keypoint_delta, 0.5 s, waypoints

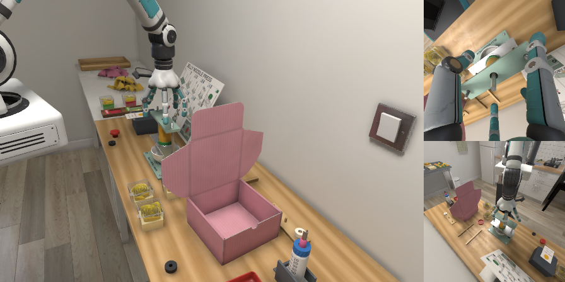R -153 387 975, -2 100 1, 89 1 46, 120, tips 0 -69 151, 95 -31 143, 40 54 151, -40 54 151, -95 -31 143. Base. Camera 606, 1 46 89, 100 -3 0

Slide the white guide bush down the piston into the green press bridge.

R500500500466500483534501518t500480496i491503504m513519496r487518496l509503504 B500500500
